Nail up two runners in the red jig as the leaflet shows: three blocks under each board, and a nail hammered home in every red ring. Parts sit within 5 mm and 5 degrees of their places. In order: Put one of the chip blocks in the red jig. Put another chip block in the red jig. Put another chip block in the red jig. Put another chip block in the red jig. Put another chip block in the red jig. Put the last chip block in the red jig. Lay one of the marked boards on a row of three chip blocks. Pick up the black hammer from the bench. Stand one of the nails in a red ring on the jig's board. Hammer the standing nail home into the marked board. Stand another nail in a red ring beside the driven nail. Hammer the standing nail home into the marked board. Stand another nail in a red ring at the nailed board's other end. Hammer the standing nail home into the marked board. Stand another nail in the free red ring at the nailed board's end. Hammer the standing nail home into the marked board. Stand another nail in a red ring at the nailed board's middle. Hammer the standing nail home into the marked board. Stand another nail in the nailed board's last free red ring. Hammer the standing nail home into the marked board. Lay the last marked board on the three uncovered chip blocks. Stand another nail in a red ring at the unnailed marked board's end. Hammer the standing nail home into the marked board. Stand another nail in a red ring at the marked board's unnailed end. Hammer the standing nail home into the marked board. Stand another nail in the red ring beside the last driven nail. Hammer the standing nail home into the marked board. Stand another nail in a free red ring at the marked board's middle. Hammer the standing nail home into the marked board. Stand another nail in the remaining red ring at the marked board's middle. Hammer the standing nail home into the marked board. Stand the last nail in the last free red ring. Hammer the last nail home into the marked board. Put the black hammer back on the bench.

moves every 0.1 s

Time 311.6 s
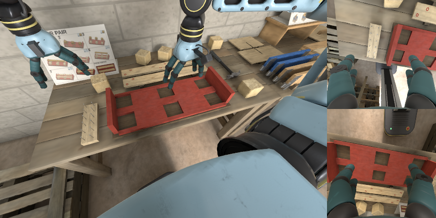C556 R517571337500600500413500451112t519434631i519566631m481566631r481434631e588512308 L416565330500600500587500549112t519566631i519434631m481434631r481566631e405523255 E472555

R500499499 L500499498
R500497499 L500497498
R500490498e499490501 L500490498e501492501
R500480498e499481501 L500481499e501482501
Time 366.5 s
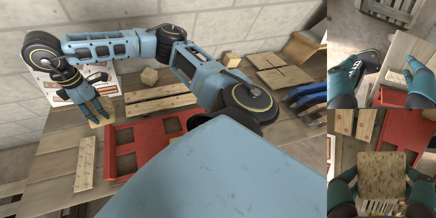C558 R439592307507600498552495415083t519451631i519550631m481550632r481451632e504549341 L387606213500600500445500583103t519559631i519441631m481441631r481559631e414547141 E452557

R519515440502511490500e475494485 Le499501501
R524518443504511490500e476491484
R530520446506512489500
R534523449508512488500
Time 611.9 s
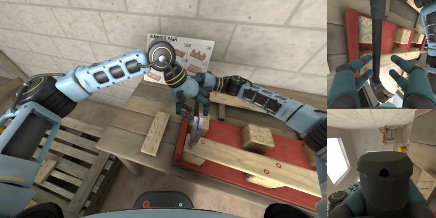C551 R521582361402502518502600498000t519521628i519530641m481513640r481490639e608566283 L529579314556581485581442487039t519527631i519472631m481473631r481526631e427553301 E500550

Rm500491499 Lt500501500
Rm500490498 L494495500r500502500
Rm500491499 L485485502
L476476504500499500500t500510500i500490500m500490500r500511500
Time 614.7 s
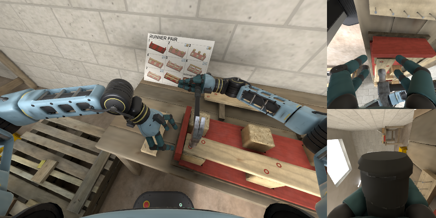C551 R522585361402500519499600496000t519521628i519530641m481510639r481490639e608567283 L504595297557582494517496598059t519538631i519462631m481463630r481538631e398555287 E500550

R501513499m500488496
Rm500487496 L498502497
Rm500488496 L499500498499499500500
R499498498495500499500
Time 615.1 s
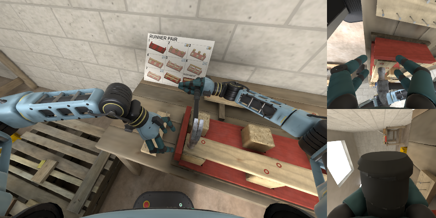C551 R522587362402498520497600495000t519521628i519530641m481505637r481490639e607570282 L503596296557582494511500599059t519538631i519462631m481463630r481538631e397555286 E500550

hold
Rm500493498
R498476497492500502500
R495429492485499508500m500494499e512470497
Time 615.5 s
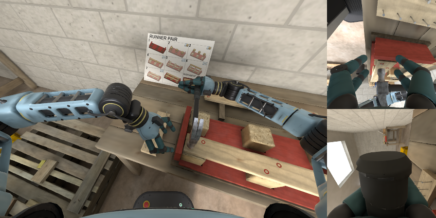C551 R522586361402498520497600494000t519521628i519530641m481505637r481489639e607569282 L503596296557582494511500599059t519538631i519462631m481463630r481538631e397555286 E500550

R491438492492499508500m500494499
R488525500518501500500
R488598506534503493500
R492595507529503493500m500497500r500502500
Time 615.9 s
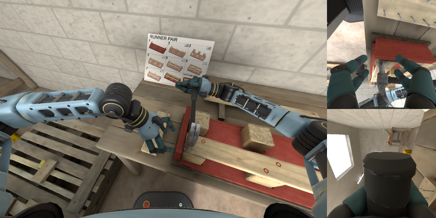C551 R518591362402492520495599514000t519521628i519530641m481503638r481489639e605572284 L503596296557582494511500599059t519538631i519462631m481463630r481538631e397555286 E500550

R498514501503501499500m500498500r500502500e496505501
R506412491471498505500m500502501r500502500e527453494
R507402488468497506500m500508502e529449493
R501497497500500499500m500508501r500501500e499499502
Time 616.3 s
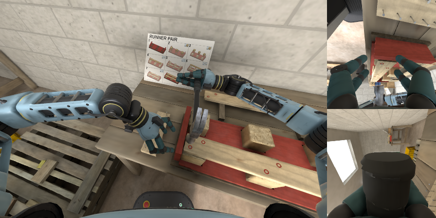C551 R520573360402492520491599495000t519521628i519530641m481512640r481490640e608567282 L503596296557582494511500599059t519538631i519462631m481463630r481538631e397555286 E500550

R494585505524502493500i500465493m500501500e472541509
R493592508527503493500i500462492m500499499e470545509
R498515502503501499500i500459492e496507500
R505411491471498506500i500454490e528455491
